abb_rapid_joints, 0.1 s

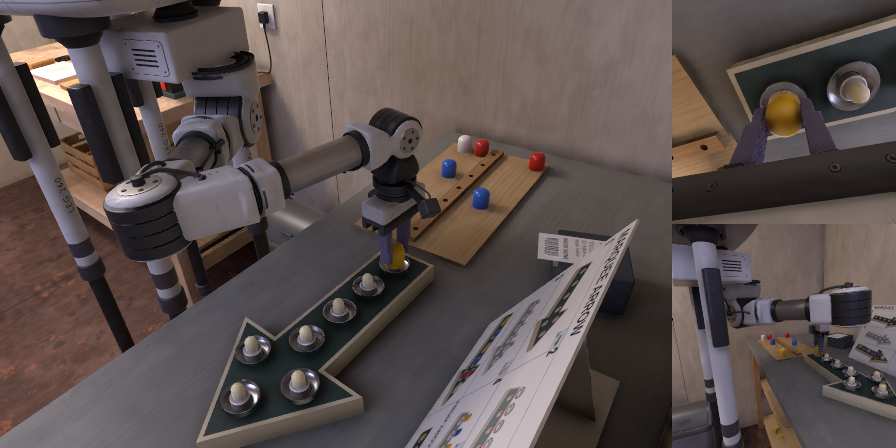R joints 72 93 -86 134 -85 91 -101, 581 -29 76, -1 0 -100, -29 -96 0, 34. Torso joints 611. Base. Camera 831 -654 597, -42 72 -56, 89 46 -7
MoveAbsJ [72.2,92.5,-86.1,134.2,-85.2,91.1,-100.9], vmax, fine, tool0;
g_MoveTo 34.3;
Set_torso [611.2];
Set_base [0.0,0.0,0.0];

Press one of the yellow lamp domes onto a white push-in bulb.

MoveAbsJ [72.2,92.0,-87.5,134.4,-86.6,90.5,-100.8], vmax, fine, tool0;
g_MoveTo 0.1;
